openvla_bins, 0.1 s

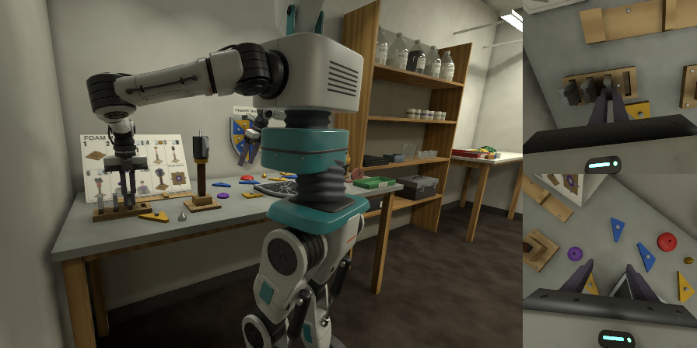R -75 -57 1167, -36 85 38, 50 -17 85, 78. L -472 100 866, -3 98 21, 86 -8 51, 11. Base. Camera 1100, 3 -98 -21

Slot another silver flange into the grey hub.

128 128 128 128 128 128 154 128 128 128 128 128 128 1 128 128 128
